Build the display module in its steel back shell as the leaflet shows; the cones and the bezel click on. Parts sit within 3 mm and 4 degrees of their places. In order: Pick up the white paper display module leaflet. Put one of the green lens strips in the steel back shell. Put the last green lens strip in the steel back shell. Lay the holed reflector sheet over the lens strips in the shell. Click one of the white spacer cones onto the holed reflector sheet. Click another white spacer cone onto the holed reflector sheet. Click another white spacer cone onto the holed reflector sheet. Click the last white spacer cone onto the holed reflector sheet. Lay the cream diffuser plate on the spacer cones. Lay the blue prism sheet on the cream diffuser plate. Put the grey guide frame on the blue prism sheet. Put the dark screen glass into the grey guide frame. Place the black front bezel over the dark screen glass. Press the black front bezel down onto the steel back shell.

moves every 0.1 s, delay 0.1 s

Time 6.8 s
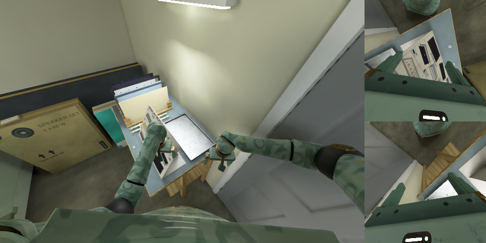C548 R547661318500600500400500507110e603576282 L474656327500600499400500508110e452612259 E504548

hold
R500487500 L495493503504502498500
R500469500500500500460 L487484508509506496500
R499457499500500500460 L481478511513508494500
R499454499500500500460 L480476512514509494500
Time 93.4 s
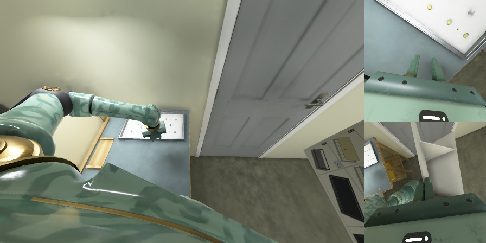C551 R636558259497590543599509487003e617514166 L465647334495600503596504528030e404561318 E522551

L504500444491507498500
L504501444490507498500
L504503445489508498500
L504507445489508497500
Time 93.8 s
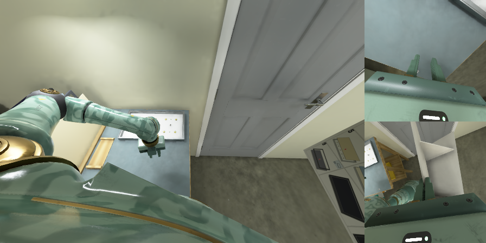C551 R636558259497590543599509487003e617514166 L466647310497599490598504517030e402562317 E522551

L504510446489508497500
L504514449488509497500
L503517455488509497500
L502514469491506497500
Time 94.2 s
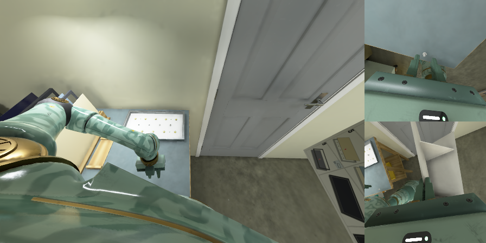C551 R636558259497590543599509487003e617514166 L468651287498597474600502503030e404569315 E522551

L501509483
L501504494498501499500
L500501499499500500500
hold
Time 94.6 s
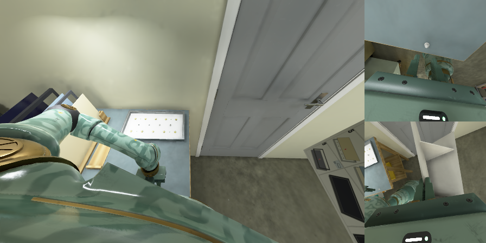C551 R636558259497590543599509487003e617514166 L469656278499594466600500497030e406573314 E522551

hold
L500512499
L500525498
L501529498
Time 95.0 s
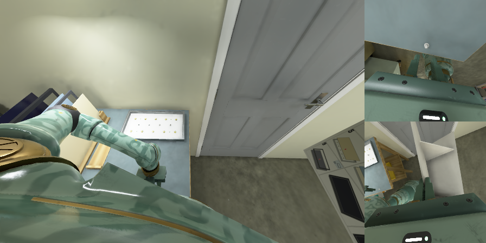C551 R636558259497590543599509487003e617514166 L469658278499594466600500498030e406574313 E522551

L500526500
L500519500
L500513500
L500506500
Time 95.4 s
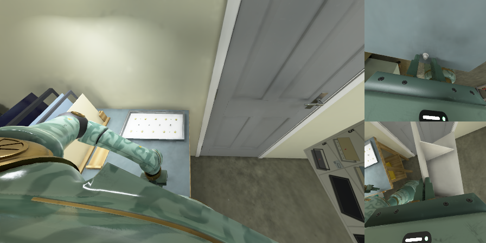C551 R636558259497590543599509487003e617514166 L469669278499594466600500497030e409580311 E522551

hold
L499500500
L499500500500500500470
hold
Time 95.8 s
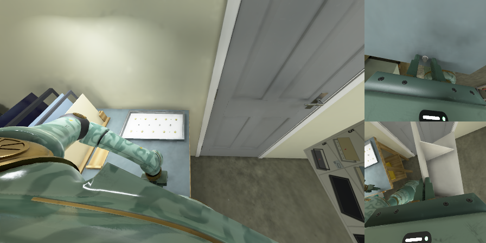C551 R636558259497590543599509487003e617514166 L469671277499594466600500498030e410581311 E522551

hold
hold
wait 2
L500486500
L500472501500499500500
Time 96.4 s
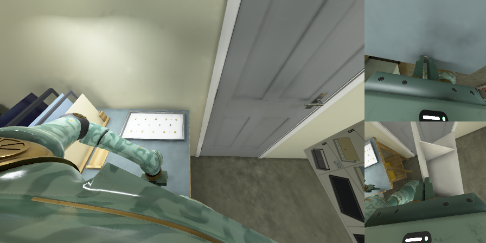C551 R636558259497590543599509487003e617514166 L469671278499594466600500498011e410581311 E522551

L498468507500493500500
L496470514500486500500
L495474519499483501500
L495477521499483501500
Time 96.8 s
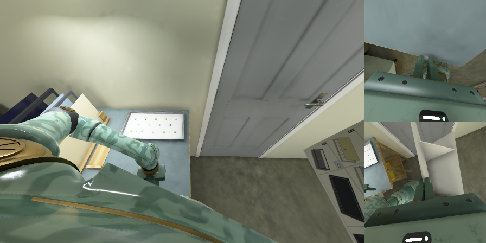C551 R636558259497590543599509487003e617514166 L468658281503594466600500508011e403573312 E522551

L495480522500482500500
L494482523500482500500
L493484525500482500500
L493485526500482500500
